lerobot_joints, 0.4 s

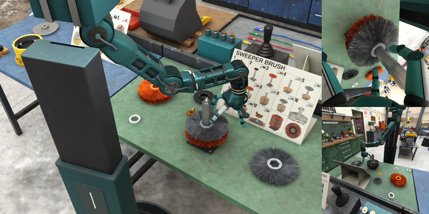R joints 57 34 61 -4 -90 -164, 315 -339 145, -19 53 -82, -22 80 57, 127, tips 0 -123 126, 41 23 152, -40 23 153. Torso joints 835. Base. Camera -794 -607 1217, 68 32 -66, 36 -93 -7
{"j1.pos": 57.0, "j2.pos": 34.0, "j3.pos": 61.2, "j4.pos": -3.5, "j5.pos": -90.4, "j6.pos": -163.9, "grip.pos": 86, "thumb_x.pos": 0.0, "thumb_y.pos": -122.5, "thumb_z.pos": 126.5, "index_x.pos": 40.6, "index_y.pos": 23.5, "index_z.pos": 152.4, "middle_x.pos": -40.1, "middle_y.pos": 23.2, "middle_z.pos": 152.6, "t1.pos": 835.3, "forward.pos": 0.0, "left.pos": 0.0, "turn_left.pos": 0.0}

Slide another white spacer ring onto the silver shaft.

{"j1.pos": 46.1, "j2.pos": 31.0, "j3.pos": 70.2, "j4.pos": -13.0, "j5.pos": -82.9, "j6.pos": -167.6, "grip.pos": 86, "thumb_x.pos": 0.0, "thumb_y.pos": -121.7, "thumb_z.pos": 126.8, "index_x.pos": 40.7, "index_y.pos": 23.3, "index_z.pos": 152.4, "middle_x.pos": -39.8, "middle_y.pos": 23.6, "middle_z.pos": 152.7, "t1.pos": 835.2, "forward.pos": 0.0, "left.pos": 0.0, "turn_left.pos": 0.0}
